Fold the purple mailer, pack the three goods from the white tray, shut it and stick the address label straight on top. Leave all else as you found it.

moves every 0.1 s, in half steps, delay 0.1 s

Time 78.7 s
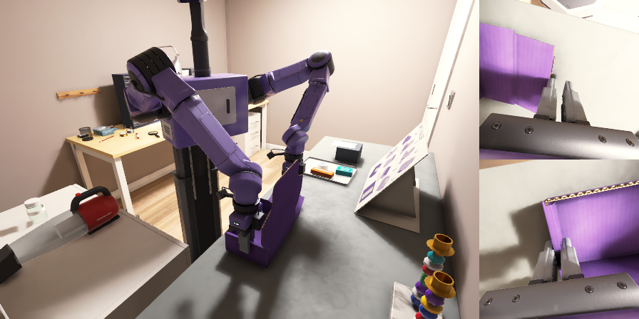C524 R502623377500600500552500586013e448507400 L547624453496600494552507585013e581511506

L481488468457500526500
L480496464455500527500
L477504461457500526500
L476510459461500525493
L475514461470500519500
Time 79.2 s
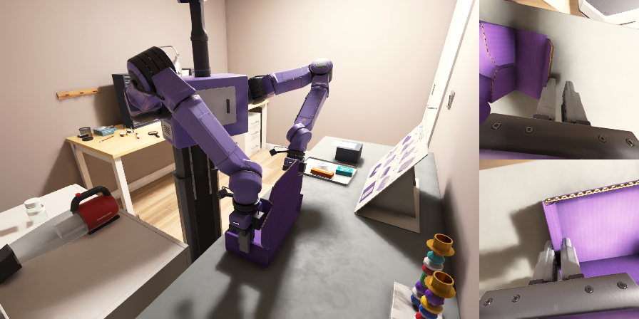C524 R502623377500600500552500585013e448507400 L543623446479592466548540578012e587519521

L477520463480500512500
L482528474489500507500
L488532480493500504500
L493526489
L496510493
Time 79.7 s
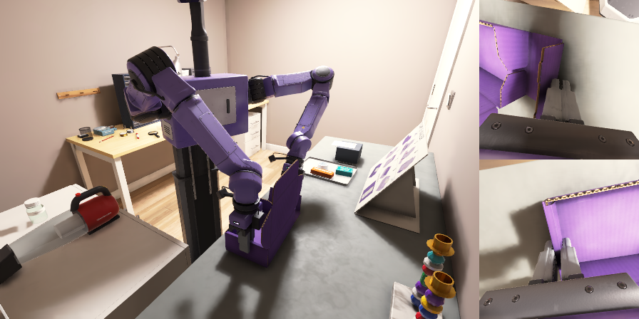C524 R502623377500600500552500586013e448507400 L540627441473585456544552573004e588527521

L495490491
L492474486
L488462478
L484456473503500497513
L481458470505500496500
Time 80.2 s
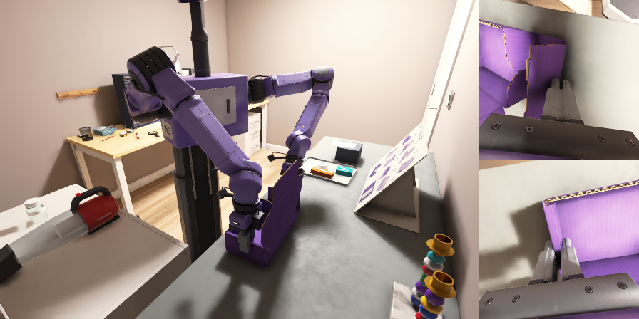C524 R502623377500600500552500586013e448507400 L538624439473585455544553573003e588526520

L481462470509500495525
L481470468511500493500
L481478468511500493513
L480486466511500493500
L480490464511500493508
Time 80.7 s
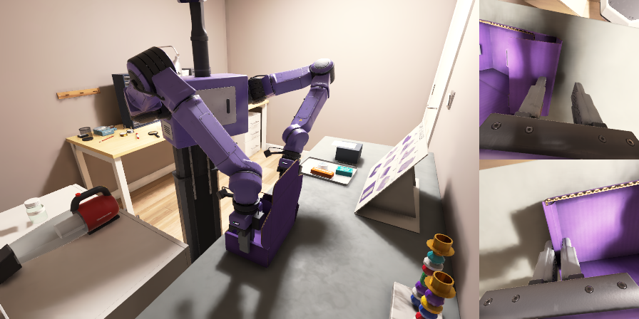C524 R502623377500600500552500585013e448507400 L534617432476588460546547576042e585519512

L477494463511500493500
L477498461512500492500
L476502459518500489500e463490425
L476506457525500485500
L476506457532500481500
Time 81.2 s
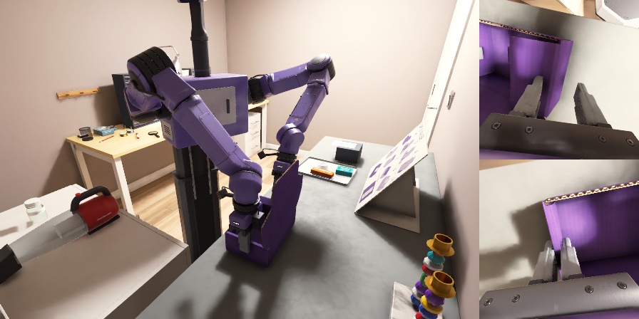C524 R502623377500600500552500585013e448507400 L530616425481593468548537580050e580515499

L476508457534500480504
L479518470527502484500
L488528485516502489494
L498540501514500492500
L505548509518500489490e477526463
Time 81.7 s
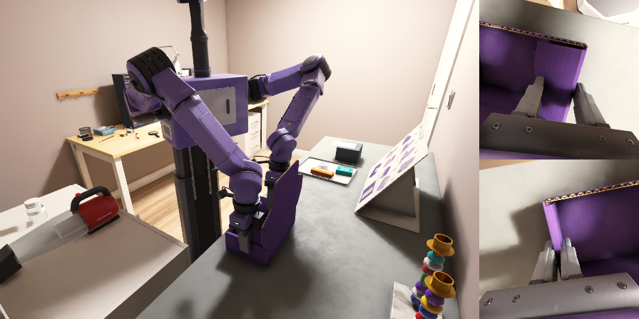C524 R502623377500600500552500586013e448507400 L526619418491599486551517584048e569514483

L508558512523500485500
L507564511523500485492
L507550511518500489500
L507528511509500495490
L509508510504500499492
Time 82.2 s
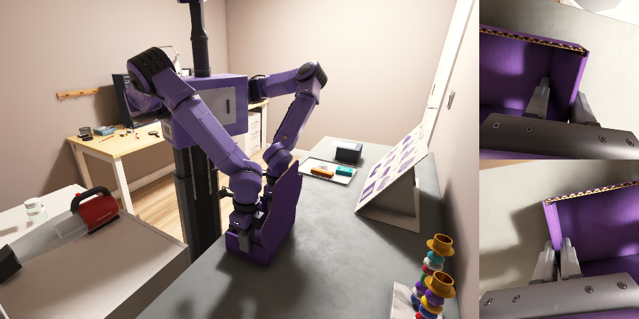C524 R502623377500600500552500586012e448507400 L527629421500600500552500586025e563520475

L507500509500500500490
L507496509500500500490
L504494505500500500490
L503494503500500500491
L502496501500500500491
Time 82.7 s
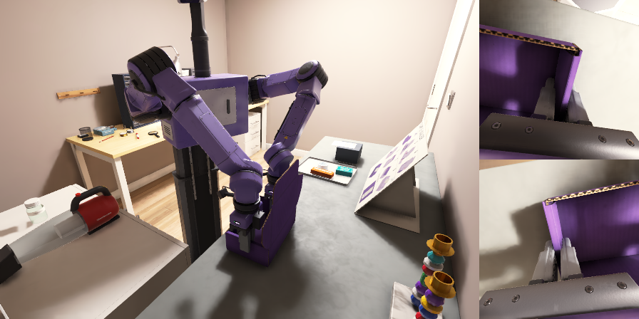C524 R502623377500600500552500586012e448507400 L528629422499600500552500586017e564519475

L502496499502500499492
L500498500
L500498500
hold
hold
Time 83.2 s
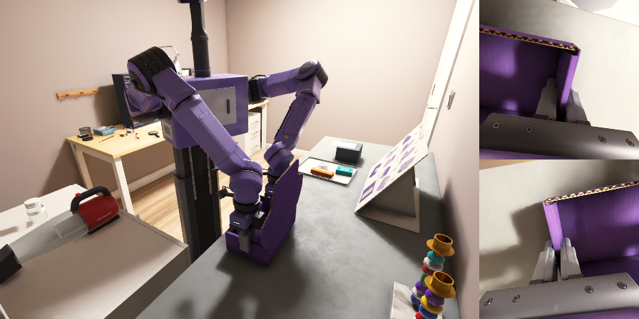C524 R502623377500600500552500586012e448507400 L528628422500600501552499586014e564519475

hold
L499500498498500501500
L500500500500500500500
L500506500503500497500
L501512502511500493500
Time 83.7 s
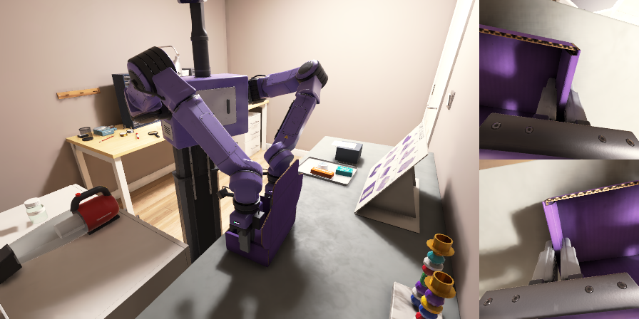C524 R502623377500600500552500586012e448507400 L529629422500600501552499585014e564519475

L501514504518500489500
L504514505525500485500e466518466
L504510505530500481500e455522458
L504512505532500479500e450526456
L503512503528500482500
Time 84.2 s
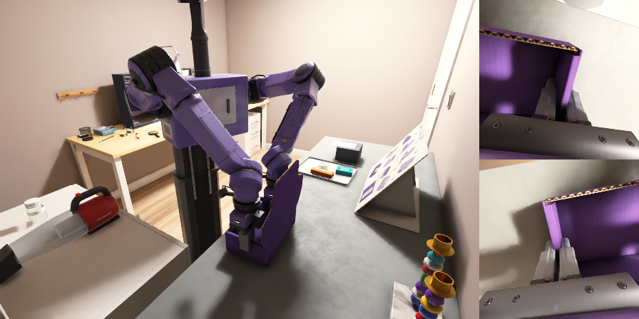C524 R502622377500600499552501585010e448507400 L529630423506599511552488585017e560521472

R500506500502500499497 L501510502517500487518
R500506500502500499497 L500504500509500493500
R500506500502500499497 L499488498500500500500
R500506500502500499497 L498456494486500508497
R500506500500500500497 L496424493475500515492e544442554
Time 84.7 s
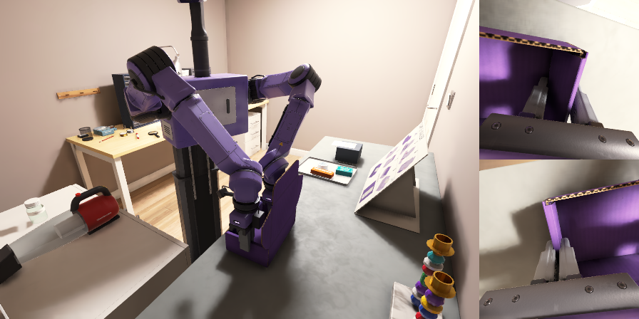C524 R502622377500600500552500585009e448507400 L529629423510598518551480584034e556522468

R500506500500500500497 L499406496471500516500e552434569
R500506500500500500497 L501414504473500516500
L510444514482500511500
L512474522
L511504518
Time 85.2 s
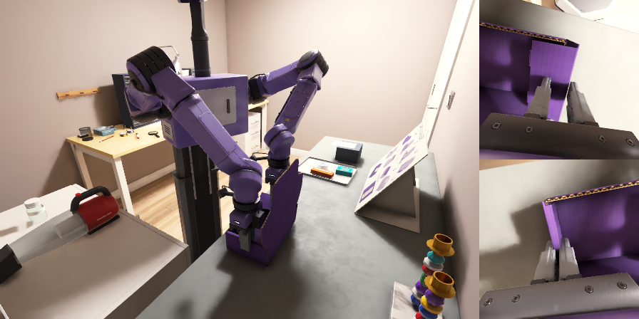C524 R502622378501600500552499585009e448507400 L529614424500600500552500586028e565511480

L507522509
L502530501
L502530499
L499524498
hold
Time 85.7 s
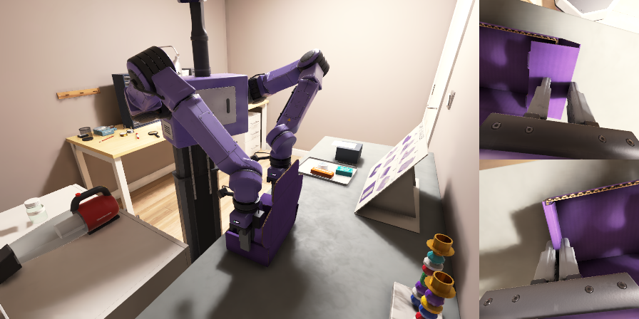C524 R502622378500600500552500585009e448507400 L531616426500600499552501586029e567510482

hold
L499520498
L499500498e502504501
L501480498500500500508e508492514
L502476501489500507500
L505478505477500515509
L507490509466500520500
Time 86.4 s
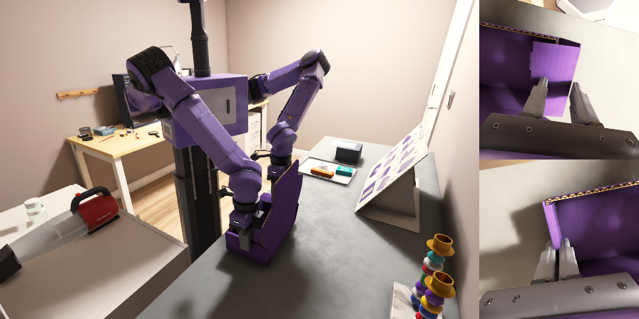C524 R502622377501600500552499585009e448507400 L531613426498600497552503585046e568510484

L509496510463500523508
L507500511461500523500e556520584
L505502509461500525500e554532583
L501520502463500523500e548544568
L496534495468500521500
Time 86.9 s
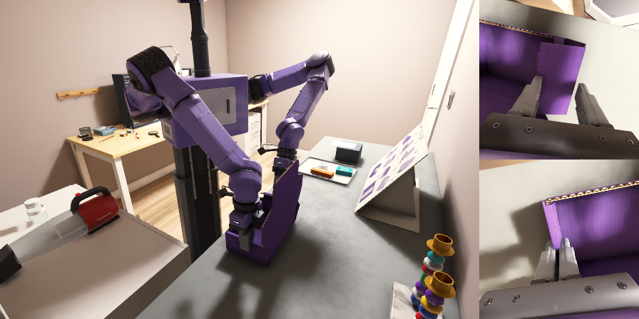C524 R502622377501600500552500585009e448507400 L532613428483594471549533581054e579512499

L492534486477500515500
L488522480489500507500
L485510475502500499500
L481506470512500492500
R503506503502500499500 L480506464520500488500
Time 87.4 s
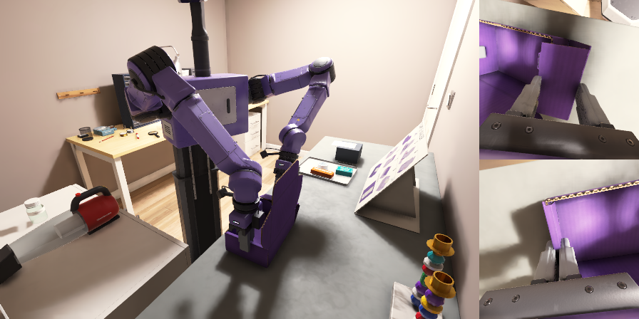C524 R502622377500600499552501585009e448507400 L531616427477590462547544577055e582517504

L479508462522500488497
L476512457527498484500
L475518455531498483500
L477532463525500485500
L484546473516500491494
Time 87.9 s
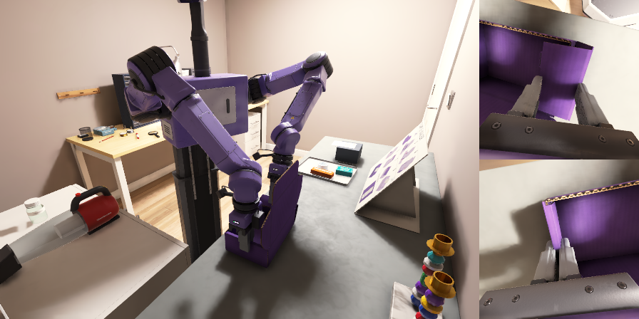C524 R502622377500600499552501585009e448507400 L528614421489598481550522584053e573512489

L493560489512500492500e475534453
L500576500516500491490
R503504497500500500500 L503504495500500500500
L502502493499500502509
hold
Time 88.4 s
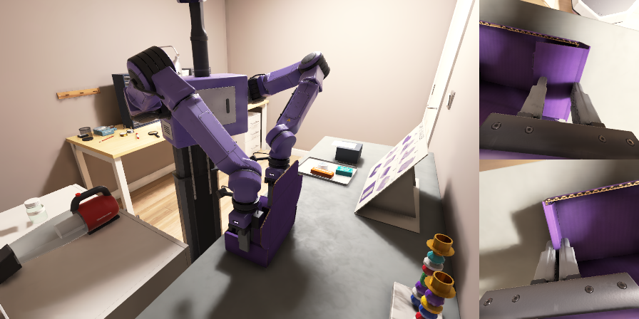C524 R501622377500600499552501585009e448507400 L527615419493599489551513585039e568513482

hold
hold
L501506496496500501500
hold
hold
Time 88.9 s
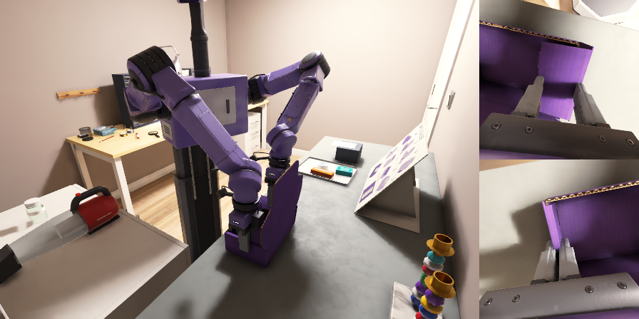C524 R501622377500600499552501585009e448507400 L527615419493599488551514585048e568512483

L504494499498500501460
L507484504498500501472
L515482517488500508500
L522486529477500515522e551498571
L528494540468502519500e566508596
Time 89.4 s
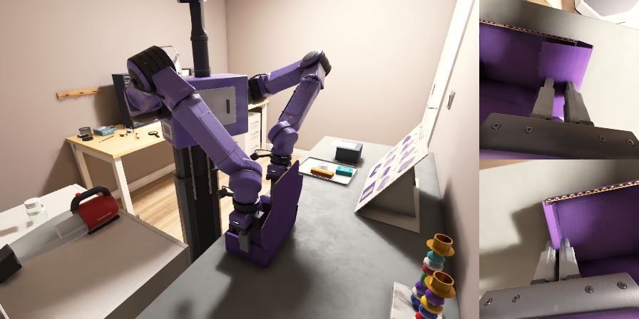C524 R502622377500600499552501585009e448507400 L528613420491598485551518584034e569511485

L529496546464502520517e567518608
L530498548464502520500
L527498545467500522500
L517498533475500515500
hold
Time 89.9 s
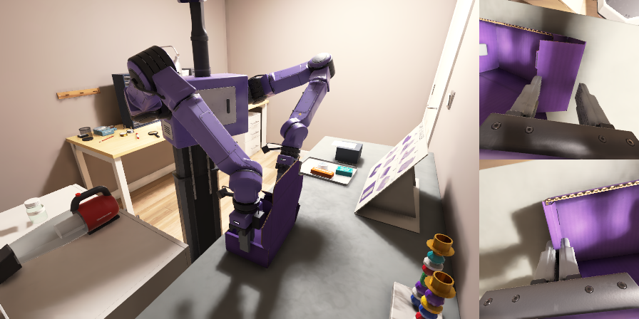C524 R502622377500600499552501585009e448507400 L534612429477590462547545576055e582514506

hold
hold
hold
hold
hold
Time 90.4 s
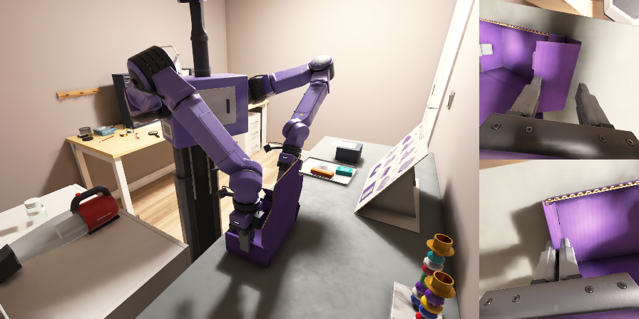C524 R502622377500600499552501585009e448507400 L534611431475587458546549574055e584516512

L499518498495500504497
L496534495491500507500
L496546495488500509500
L496546493488500508500
L492532488
L486516481
